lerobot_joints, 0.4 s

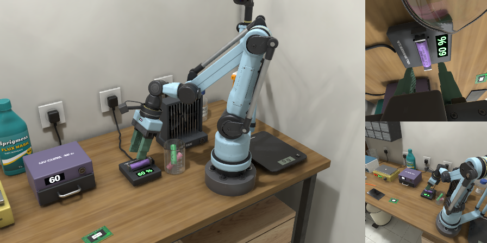R joints 8 -12 133 18 77 125, 288 27 88, 27 27 -92, -71 71 0, 41. Camera -74 998 738, 19 -86 -47, -98 -21 -1
{"j1.pos": 7.8, "j2.pos": -11.9, "j3.pos": 132.6, "j4.pos": 18.3, "j5.pos": 76.6, "j6.pos": 124.9, "grip.pos": 43}

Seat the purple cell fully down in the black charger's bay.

{"j1.pos": 9.7, "j2.pos": -26.2, "j3.pos": 109.2, "j4.pos": 18.7, "j5.pos": 77.2, "j6.pos": 123.1, "grip.pos": 46}
